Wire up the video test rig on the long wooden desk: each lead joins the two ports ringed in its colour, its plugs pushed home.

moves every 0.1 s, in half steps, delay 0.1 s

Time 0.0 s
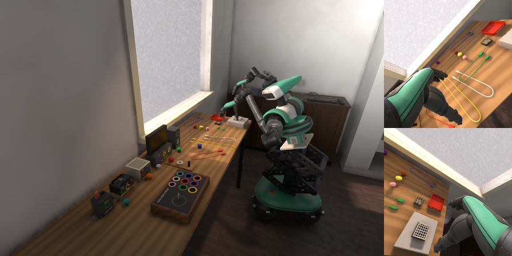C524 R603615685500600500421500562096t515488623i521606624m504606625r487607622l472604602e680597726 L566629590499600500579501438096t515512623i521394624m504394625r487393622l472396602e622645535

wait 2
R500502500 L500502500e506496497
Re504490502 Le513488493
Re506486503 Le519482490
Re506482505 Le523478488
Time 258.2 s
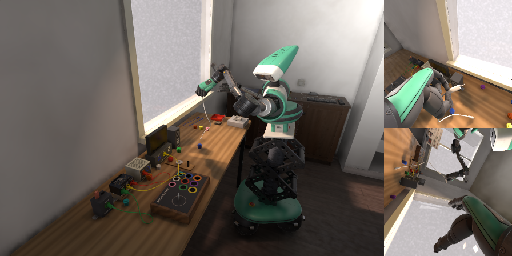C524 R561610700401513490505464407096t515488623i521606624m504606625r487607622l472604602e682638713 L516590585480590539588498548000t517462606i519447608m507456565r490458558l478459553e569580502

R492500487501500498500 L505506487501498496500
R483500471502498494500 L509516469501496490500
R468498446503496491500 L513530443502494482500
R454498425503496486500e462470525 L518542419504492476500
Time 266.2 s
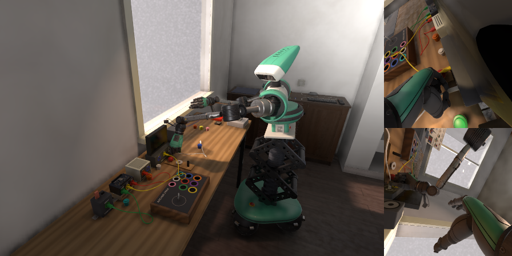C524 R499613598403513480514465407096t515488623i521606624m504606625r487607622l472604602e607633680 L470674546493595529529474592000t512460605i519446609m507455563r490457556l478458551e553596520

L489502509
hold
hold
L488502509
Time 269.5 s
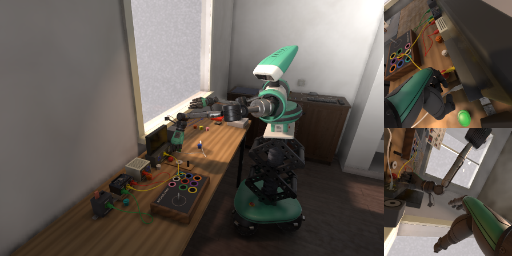C524 R499614598403513480514465408096t515488623i521606624m504606625r487607622l472604602e607633680 L474664545494596529530474592008t518469606i518436608m506456572r490459564l478460558e557594513

L558422474497510503500t500502500r500500502
L555432477492522510500m500500502l500501501
L547446480488536517500
L541454485486544523500
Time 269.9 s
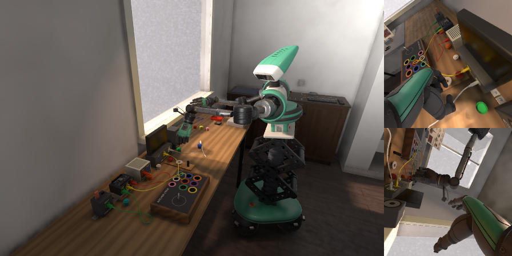C524 R499614598403513480514465408096t515488623i521606624m504606625r487607622l472604602e607633680 L484652541491596525542481589010t518471606i518436608m506456574r490460566l479461559e566592502

L539456486484544522500
L531464490487536519500
L522476493491526514500
L510488495495514507500
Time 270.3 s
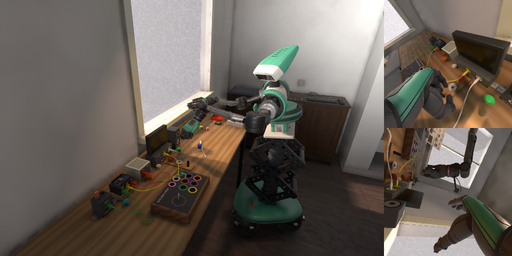C524 R499614598403513480514465408096t515488623i521606624m504606625r487607622l472604602e607633680 L492643537482597518569499573010t518471606i518436608m506456574r490460566l478461560e581599490

L503496499
hold
L500500500500500500500
hold
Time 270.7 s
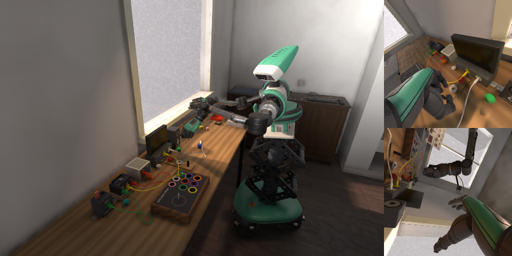C524 R499614598403513480514465408096t515488623i521606624m504606625r487607622l472604602e607633680 L492642537482597518570500571010t518471606i518436608m506456574r490460566l478461560e582599489

L501496503500502500500
L500486506498504499500
L500472513496510499500
L499458521494514498500
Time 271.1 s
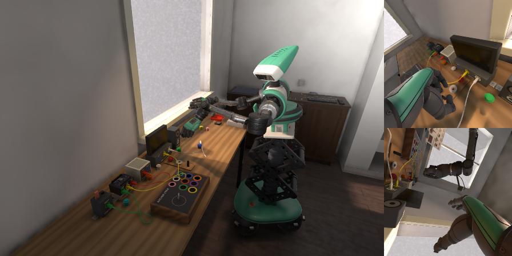C524 R499614598403513480514465408096t515488623i521606624m504606625r487607622l472604602e607633680 L492640538483597517572501569010t518471606i518436608m506456574r490460566l478461560e582599489

L501448528493520495500
L503436535491524495500
L509428541491530495500
L515422548491536495500e478486514
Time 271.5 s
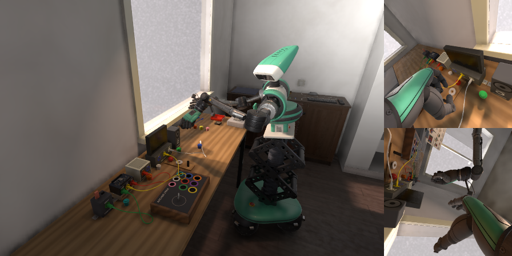C524 R499614598403513480514465408096t515488623i521606624m504606625r487607622l472604602e607633680 L493626546489598514584502554010t518471606i518436608m506456574r490460566l478461560e578595492

Re497504501 L519418553489540494500e475490517
Re501502498 L527418556489544494500e474490520
Re502498494 L533418556491546495500e476490519
L541418552493548495500e476490519
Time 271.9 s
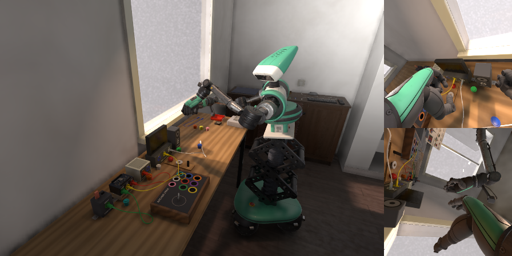C524 R499614598403513480514465408096t515488623i521606624m504606625r487607622l472604602e607634680 L499608557497600508597501524010t518471606i518436608m506456574r490460566l478461560e573593496

Re501502498 L545424547493550495500e476496521
L544428543492550497500e478498522
Re501500498 L545436535494548498500e478502520
L544444526496544499500e484506516
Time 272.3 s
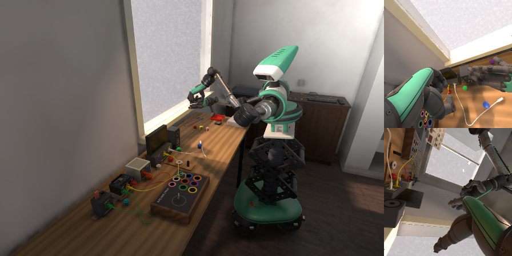C524 R499614598403513480514465408096t515488623i521606624m504606625r487607622l472604602e607634679 L508595566501600503600500492010t518471606i518436608m506456574r490460566l478461560e569592499

L540452518497538501500e487504514
L535460514497534501500e487504512
L528470510497528501500e490504511
L519478507500520500500e494504506
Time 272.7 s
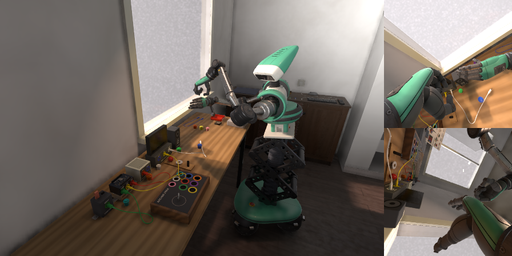C524 R499614598403513480514465408096t515488623i521606624m504606625r487607622l472604602e607634679 L517585570500600500593500462010t518471606i518436608m506456574r490460566l478461560e565593503

L512488502500512500500e497504503
hold
L500498500
hold
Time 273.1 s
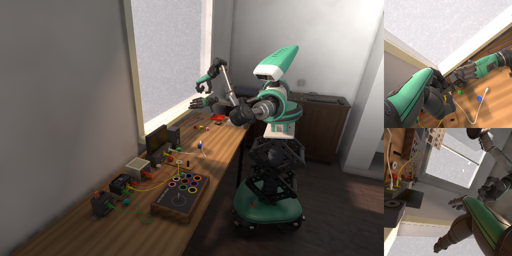C524 R499614598403513480514465408096t515488623i521606624m504606625r487607622l472604602e607634679 L518583570500600500590500457010t518471606i518436608m506456574r490460566l478461560e564594504

hold
R510498514501500498500 L501516504498496499500t500498500i500501500
R520498533499498496500 L501536509498492499500t500497499i500502499m500500499
R536496559501498492500 L500564519495486496500t500499500i500501500m500501500
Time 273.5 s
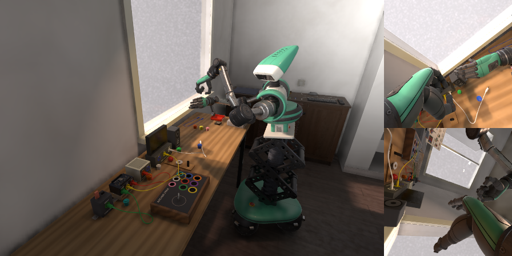C524 R501614601403515480514464408096t515488623i521606624m504606625r487607622l472604602e609634683 L518587571500600499592499460008t518469606i518436608m506456574r490460566l478461560e565594503

R550494581501498490500e545494577 L500590525493480495500t500498499i501503499m500500499r500500499l501500499
R556492594500498489500 L498604529493478495500t500495498i501505498m500500497r500500497l501500497
R559492597500498487500 L498608529495478496500t500501500i500500501m500500501r500500501l501500500
R561494598502498488500 L498610529497478497500i499498501r500500501l500500501
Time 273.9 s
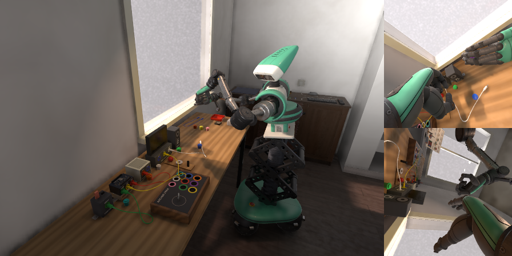C524 R511613618405521479513464408096t515488623i521606624m504606625r487607622l472604602e617633695 L518605576504600495596495473003t518466605i519440606m506456572r490460564l479461558e565598502

R561494598501500490500 L498612529497476497500m500500502
R561494600501502492500 L498612529500478500500
R561494600502502494500e581492552 L498610529503478503500
R561494598501502496500e585490547 L501608528504478506500
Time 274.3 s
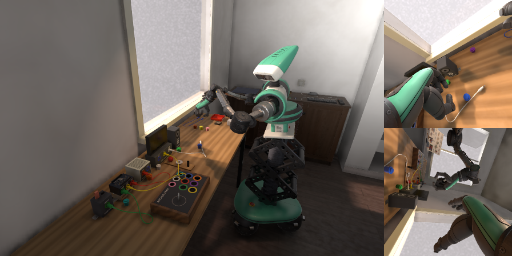C524 R524612639406528479510464407096t515488623i521606624m504606625r487607622l472604602e633633708 L517630582506600495599493490007t518469606i518437608m506457574r490460566l479461560e564604504

R561494598501504498500 L502608526506480508500e497528508
R561496598501506498500 L502604524506484508500e497526508
R561496598502504501500 L502596520506488506500
R561496598501504503500 L500586513
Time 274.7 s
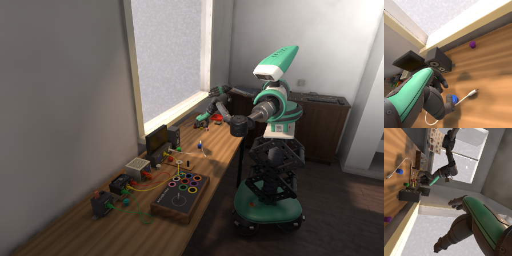C524 R537611661406529483506465406096t515488623i521606624m504606625r487607622l472604602e652631717 L517653588501600499600499503007t518469606i518437608m506457574r490460566l479461560e563610506

R561496598500506506500 L499574508501498503500
R561496598499506510500 L501552504
R559496597498506512500 L501534503
R558496594499506515500e567512483 L502516501
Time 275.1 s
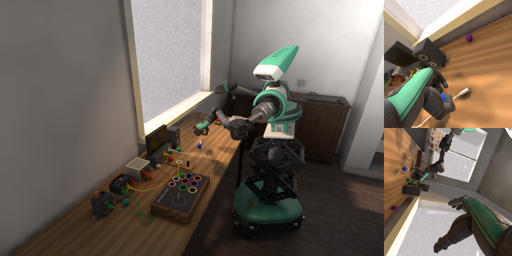C524 R552610685404523487505465406096t515488623i521606624m504606625r487607622l472604602e675633717 L516668590500600500600500505007t518469606i518437608m506457574r490460566l479461560e563616508

R554498589498506516500e556518479
R540498567497506514500
R525500545497504508500
R513500524499502504500e503518486
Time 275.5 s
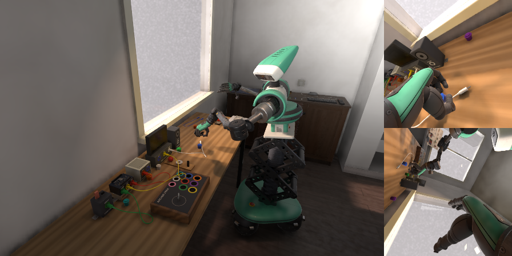C524 R561610698402514490505464407096t515488623i521606624m504606625r487607622l472604602e682636714 L516669590500600500600500505007t518469606i518437608m506457574r490460566l479461560e563616508

hold
hold
hold
L499510508
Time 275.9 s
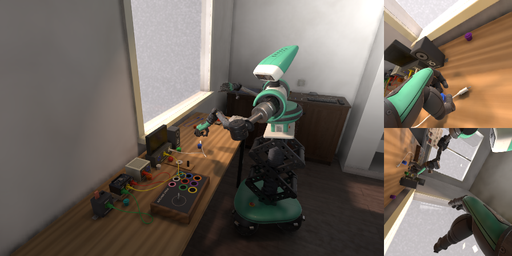C524 R562610700401513490505464407096t515488623i521606624m504606625r487607622l472604602e683638712 L516669590500600500600500505007t518469606i518437608m506457574r490460566l479461560e563616508

L496520518500502500500
L495534528501504498500
L493544532501504498500
L496546524500504500500
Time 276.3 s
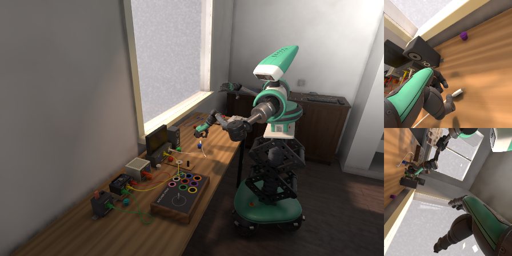C524 R562610700401513490504464407096t515488623i521606624m504606625r487607622l472604602e683638712 L515674594501600500600499503007t518469606i518437608m506457574r490460566l479461560e562619511

L497542514
R500498500 L501534504
L501526503
L500516500
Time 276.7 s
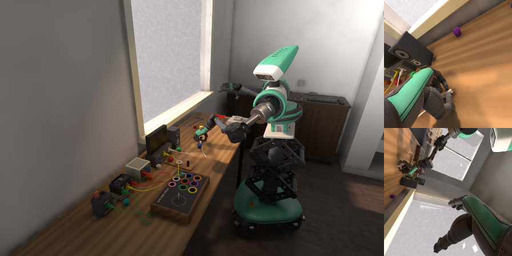C524 R562610700401513490504464407096t515488623i521606624m504606625r487607622l472604602e683638712 L515683597500600500600500502007t518469606i518437608m506457574r490460566l479461560e561624515

L501510498
hold
hold
Lt500498500i500502501
Lt499495500i500504501
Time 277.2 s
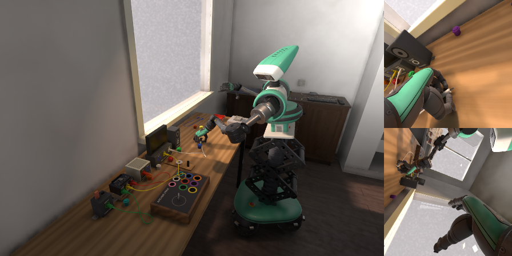C524 R562610700401513490504464407096t515488623i521606624m504606625r487607622l472604602e683638712 L515684597500600500600500502007t518469606i518438607m506457574r490460566l479461560e561624515

hold
Lt500497500i501504500
Lt500498500i500505500
L502504501
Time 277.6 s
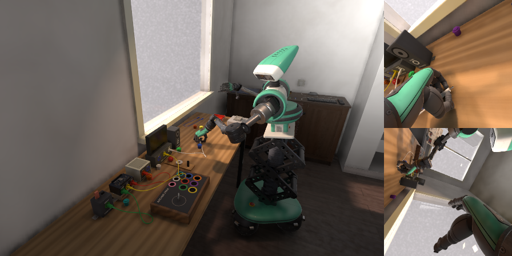C524 R562610700401513490504464407096t515488623i521606624m504606625r487607622l472604602e683638712 L514684597500600500600500502001t517465606i518441607m506457574r490460566l479461560e561624515

L503500503t500501499i500501500
L504496508t501498498i501502499m500500498r500500498l500499498
L502494520t501495497i501504497m500500497r500500497l501500497
L498494529m500500497r500500497l501500497
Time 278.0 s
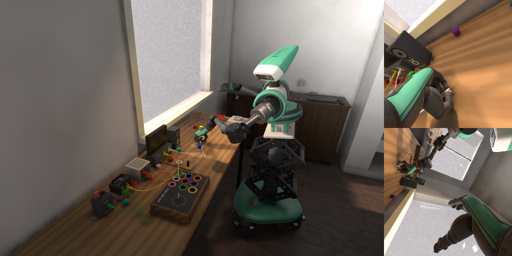C524 R562610700401513490504464407096t515488623i521606624m504606625r487607622l472604602e683638712 L515684598500600500600500502000t517465605i519442607m506457573r490460565l479461558e561625515

L500496536t501494498i501506498m500500497r500500497l501499497e484506533
L500498536m500500497r500500497l501500498
L499502527m500500497r500500497l500500498
L500504519t500495498i500504498l500500498
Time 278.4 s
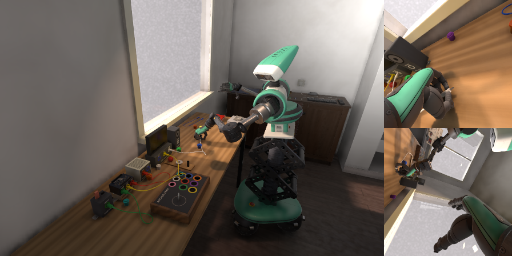C524 R562610700401513490504464407096t515488623i521606624m504606625r487607622l472604602e683638712 L515683606500600500600500502000t518464606i519443607m506457569r490460561l479460555e558626522

L500502511t500498499i500501499m500500501r500500501l500499500
L499500502500502500500t500501500i500499500m500500502l500500501
Lt500502500i500499500
L501496498500498500500t500502500i500498500
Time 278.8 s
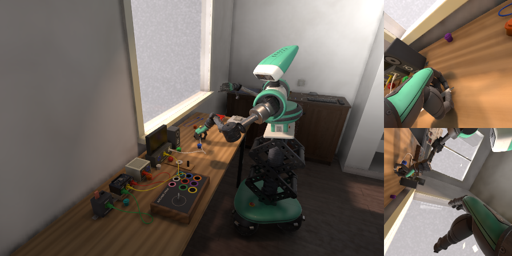C524 R562610700401513490504464407096t515488623i521606624m504606625r487607622l472604602e683638712 L515684607500600500600500501001t517465606i519442608m507457570r490460561l479460555e558627524

L500486494t500503500i500498499
L500478489502496501500i500497500
L501476479506490500500i499497500m500500502r500500502l500500502
L502478471508484501500i499497500m500500503l500500503
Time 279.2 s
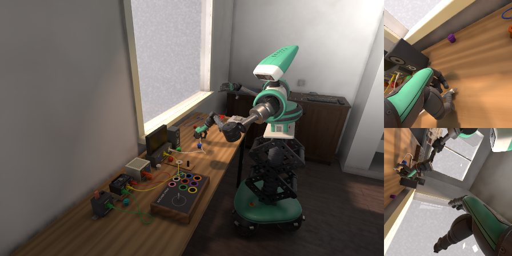C524 R562610701401513490504464407096t515488623i521606624m504606625r487607622l472604602e683638712 L515681606500600501600500504005t517468606i519439607m507457570r490460561l479460555e558627523

L501482473508482501500m500500503r500500502
L501488479506486500500t500501500i500499500r500500502l500500502
L500494487503492499500m500500501r500500502
Lm500500501r500500502
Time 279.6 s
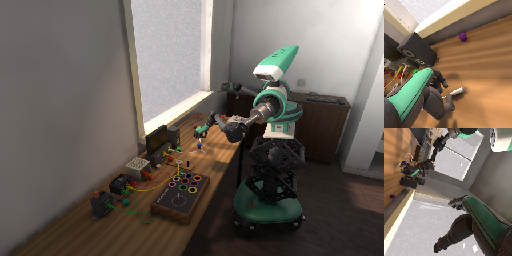C524 R562610700401513490504464407096t515488623i521606624m504606625r487607622l472604602e683638712 L515677601499600507599500515007t517469606i518437607m507457573r490460565l478461559e560625518

Ll501500501
hold
L500502500
L501510498499502502500
L501520498499504502500
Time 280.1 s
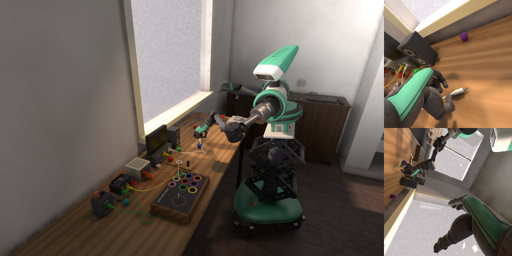C524 R562610700401513490504464407096t515488623i521606624m504606625r487607622l472604602e683638712 L515678601499600507599500515007t517469606i518437607m507457574r490460566l479461559e560625518

L501526498
L501530498
L501524498
L502514501
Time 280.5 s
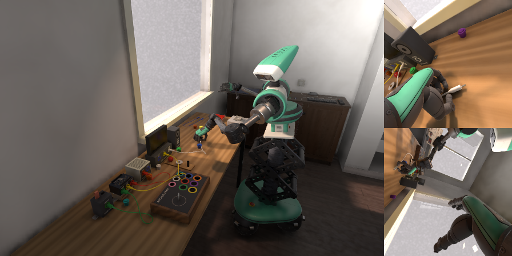C524 R562610700401513490504464407096t515488623i521606624m504606625r487607622l472604602e683638712 L515684600499600506599500514007t517469606i518437607m507457574r490460566l479461559e561626517

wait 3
L500506500i499500501
L500508500
L502510501t500500501
Li499500502
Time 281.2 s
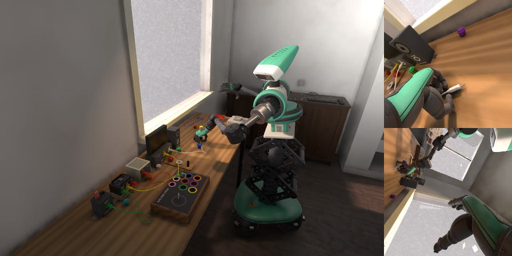C524 R562610700401513490504464407096t515488623i521606624m504606625r487607622l472604602e683638712 L514684600498600507599501514007t517469606i518437607m507457574r490460566l479461559e561627518

hold
Lt501500501
Lt501498500i500502501
L502510501501502498500t500495501i500504501
Lt500495500
L503508499i500504500
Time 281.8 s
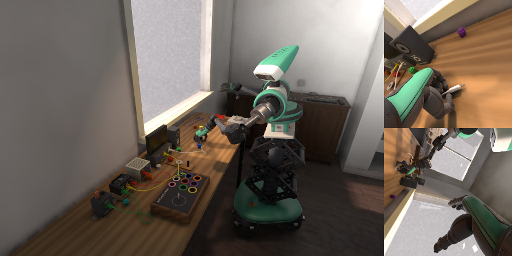C524 R562610700401513490504464407096t515488623i521606624m504606625r487607622l472604602e683638712 L514684600498600507599501514004t518467606i518439607m507457574r490460566l479461559e561627517

L503508499i500505500
hold
Lt500499501i500504501
Lt500498501i500504501
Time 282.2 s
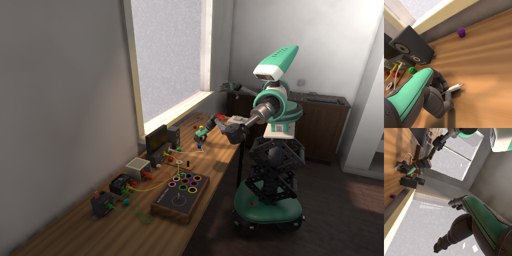C524 R562610700401513490504464407096t515488623i521606624m504606625r487607622l472604602e683638712 L514684600498600507599501513000t517464606i519443607m507457574r490460566l479461559e561627517

Lt500503501
Lt500500499i500501499
Lt501495497i501505497m500500498r500499498l500500498
L504504499t501491496i501507496m500500497r500500497
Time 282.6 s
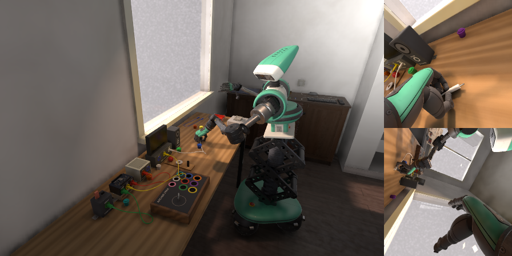C524 R562610700401513490504464407096t515488623i521606624m504606625r487607622l472604602e683638712 L514684600498600507599501513000t517464606i519446607m507457574r490460566l479461559e561627517

L504498499t501491496i501508496m500500497l500500497
L502486501i501507497m500500497r500500497e494490500
L502472501498498499500i501507496m500500497r500500497l501499498
L510456497499496497500t501492496i501508496m500500497r500500497l501499498
